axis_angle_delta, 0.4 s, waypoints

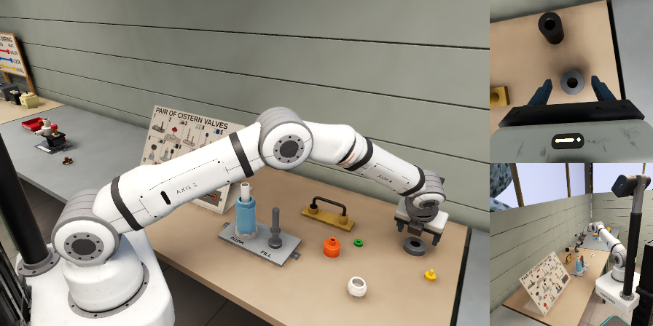R 829 -176 57, 42 19 -89, 39 -92 -1, 78. Base. Camera 98 -591 679, 40 78 -48, 88 -46 -3

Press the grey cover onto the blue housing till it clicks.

position: 0.4 0.0 -0.4; rotation: -0.25 -0.80 -0.55 0.9
base: 0.0 0.0 0.0
